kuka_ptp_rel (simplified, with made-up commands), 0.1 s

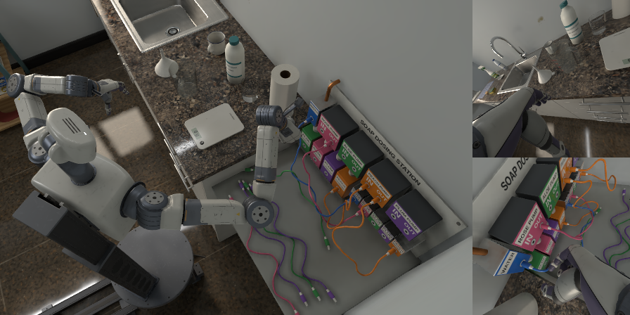R joints 62 58 -30 93 46 -106 144, 617 -482 262, 75 18 -64, -30 -77 -56, 16, tips 15 25 124, 15 69 126, 6 43 74, -10 40 66, -21 39 59. L joints 93 60 -60 140 80 -103 75, 402 199 271, 0 0 -100, -100 0 0, 96, tips 15 12 123, 21 -106 124, 4 -106 125, -13 -107 122, -28 -104 102. Torso joints 631. Base. Camera -152 -688 1375, 42 26 -87, 47 -88 -4

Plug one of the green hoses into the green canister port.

R: PTP_REL {A1 -3.98, A2 3.16, A3 4.71, A4 2.20, A5 7.03, A6 2.79, A7 -2.86}
R: GRIP(15.5)
